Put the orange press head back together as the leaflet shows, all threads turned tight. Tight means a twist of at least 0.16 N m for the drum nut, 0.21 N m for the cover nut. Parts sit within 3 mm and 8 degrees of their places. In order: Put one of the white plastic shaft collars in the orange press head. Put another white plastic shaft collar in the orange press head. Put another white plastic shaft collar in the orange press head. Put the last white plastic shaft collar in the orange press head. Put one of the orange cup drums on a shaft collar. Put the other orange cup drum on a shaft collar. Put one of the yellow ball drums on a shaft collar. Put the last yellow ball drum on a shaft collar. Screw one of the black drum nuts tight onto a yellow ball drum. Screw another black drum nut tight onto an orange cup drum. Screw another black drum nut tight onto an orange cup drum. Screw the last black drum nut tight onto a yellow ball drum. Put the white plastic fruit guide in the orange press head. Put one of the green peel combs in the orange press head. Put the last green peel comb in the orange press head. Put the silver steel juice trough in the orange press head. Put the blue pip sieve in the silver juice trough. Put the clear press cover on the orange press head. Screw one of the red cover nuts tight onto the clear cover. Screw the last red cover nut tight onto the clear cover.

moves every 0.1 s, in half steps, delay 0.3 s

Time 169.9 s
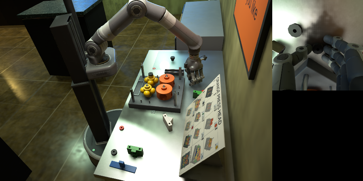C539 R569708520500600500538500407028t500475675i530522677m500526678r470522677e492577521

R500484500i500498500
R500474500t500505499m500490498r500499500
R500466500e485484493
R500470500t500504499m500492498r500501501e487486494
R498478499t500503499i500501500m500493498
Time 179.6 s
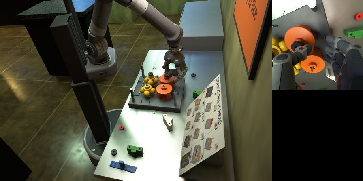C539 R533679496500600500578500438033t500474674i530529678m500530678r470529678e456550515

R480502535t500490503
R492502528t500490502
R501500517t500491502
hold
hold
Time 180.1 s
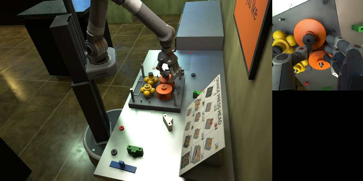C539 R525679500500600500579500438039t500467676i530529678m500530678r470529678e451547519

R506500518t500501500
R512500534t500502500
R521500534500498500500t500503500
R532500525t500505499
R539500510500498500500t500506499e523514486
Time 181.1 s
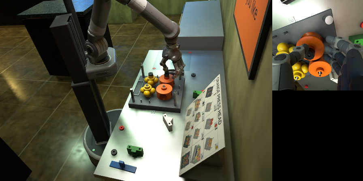C539 R535679506500600500579500439042t500465677i530529678m500530678r470529678e458550517

R473500464
R464502475500496500500
R459502491t500496502
R457502504500498500500t500494502
R465502523500496500500t500492503
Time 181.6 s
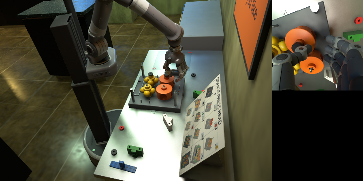C539 R534679497500600500581500442033t500474674i530529678m500530678r470529678e457550514

R475502536t500491503
R491502544500498500500t500490503
R508502552500498500500t500490502
R525500546500496500500
R531500529
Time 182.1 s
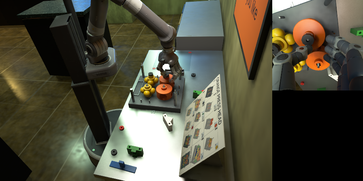C539 R525679499500600500583500444036t500471676i530529678m500530678r470529678e451547518

R535500512500498500500t500502500
R538502500t500504499
R537502486500498500500t500505499
R530500474t500506499
R520498491500498500500t500506499
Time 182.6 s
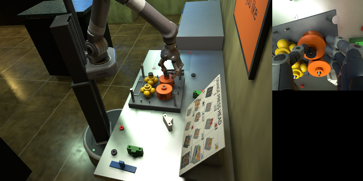C539 R533679508500600500585500447045t500462677i530529678m500530678r470529678e457550518

R505500515
R475500532
R448500531t500501500
R435498502
R442498473501492498500t500499500
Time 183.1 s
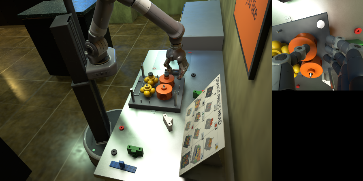C539 R538679507499600500585501448038t500468676i530529678m500530678r470529678e459550518

R465500476500458500500e472492487
R488500493500424500500
R500500500501408503500
R500500500499404502500
R500500500500406500500
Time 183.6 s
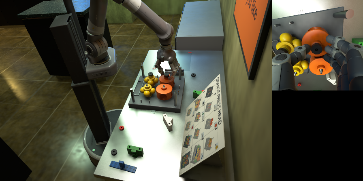C539 R525679506501600500595499468038t500468676i530529678m500530678r470529678e450546518

R499500502500406500500
R500500500500406500500
R500500500500406500500
R499500502500404500500e494508472
R499500502500404500500
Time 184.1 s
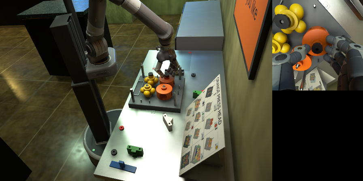C539 R525679507500600500583500556039t500468676i530529678m500530678r470529678e449547514

R498500499500406500500
R498500499500406500500
R500500500500406500500
R500500500500412500500
R500500500500446500500
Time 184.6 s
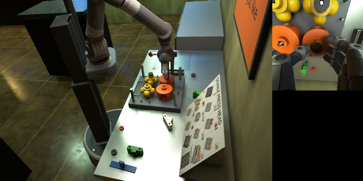C539 R525679507500600500505500600039t500468676i530529678m500530678r470529678e447549507

hold
hold
hold
R499502497t500509500i500491500m500491500r500491500
Rt500512500i500488500m500487500r500488500
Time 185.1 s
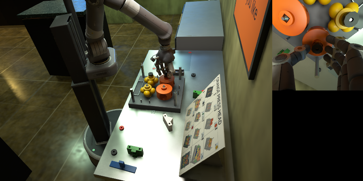C539 R525679507500600500455500589039t500468676i530529678m500530678r470529678e446550504

Rt500512500i500488500r500489500
R500500500499506502500t500507498i500498499m500497499r500498499
R499502502501542503500t500516493i500496497m500491496r500497497
R501502503502582501500t500524488i500493495m500486493r500493495
R501500503500598500500m500485494e505492522
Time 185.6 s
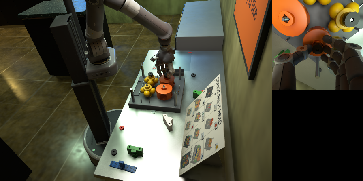C539 R525679506500600500456500590027t500474677i530519678m500525680r470519678e446550504

R500500504498600499500m500484494
R501498506500598500500t500524490i500495499m500480494r500495499
R503498507500600500500t500523490m500479494
R504498505500600500500
R504498505498600499500
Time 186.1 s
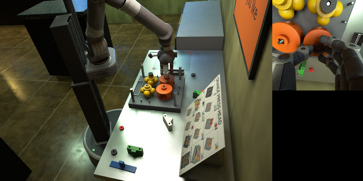C539 R524680505500600500534500594026t500478674i530512673m500527678r470512673e448548510

R507498504497600501500
R508498503499600502500t500523490i500499500m500478493r500499500e507498516
R507498500500598500500e504498512
R507498500498598499500
R508498498498600499500
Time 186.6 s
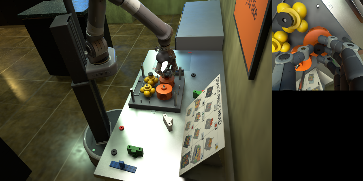C539 R524680506500600500597500526025t500478675i530508673m500526678r470509673e450547516

R507498497500600500500
R506498494500600500500
R506498494500600500500
R504496493500600500500
R503498492499600502500
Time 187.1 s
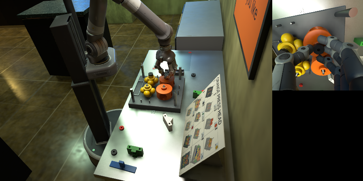C539 R524680507500600501577500436025t500478675i530508673m500526678r470508673e451546521

R503498492499600502500e504500509
R501498491500600500500e500500507
R498498492500600500500e500498512
R498498492500602500500
R497498493500602500500
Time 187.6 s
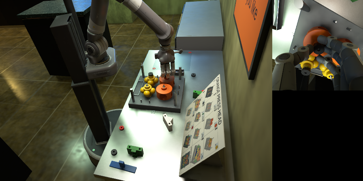C539 R525680507500600500492500400025t500478675i530508673m500526678r470508673e452546525

R498496492498594499500
R498498492500558500500t500523490i500499500m500478493r500499500
R495498492500522500500
hold
hold
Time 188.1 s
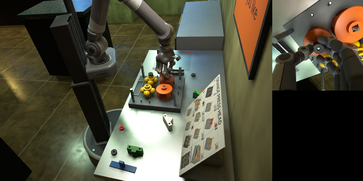C539 R525680507500600500417500445024t500479675i530508673m500525679r470508673e453546529

R494498494499546502500
R494498494499590502500t500522491
R494498494500604500500
R494500491500602500500
R492500486500570500500t500521491i500501500m500480492r500501500e501498503
